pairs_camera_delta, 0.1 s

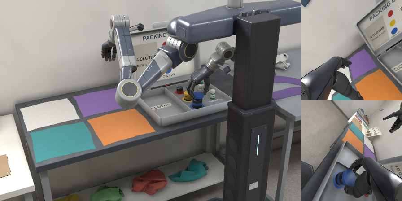R 228 -34 1881, -2 82 58, -96 13 -23, 46, tips 15 16 124, 24 77 126, 6 77 125, -10 43 56, -22 41 51. L -150 -169 1749, 4 89 45, 43 39 -81, 96, tips 15 12 123, 21 -106 124, 4 -106 125, -13 -107 122, -28 -104 102. Base. Camera 924, -3 -89 -45

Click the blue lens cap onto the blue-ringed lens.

R: position x=+0 y=+0 z=+0 grip=-15 thumb thumb_x=+3 thumb_y=+24 thumb_z=-5 index index_x=-1 index_y=-13 index_z=-2 middle middle_x=+0 middle_y=-12 middle_z=-3 ring ring_x=+0 ring_y=+0 ring_z=+0 little little_x=+0 little_y=+0 little_z=+0 | L: position x=+0 y=+0 z=+0 rotation rx=-0.1 ry=+0.0 rz=+0.0 | base forward=+0 left=+0 turn_left=+0.0
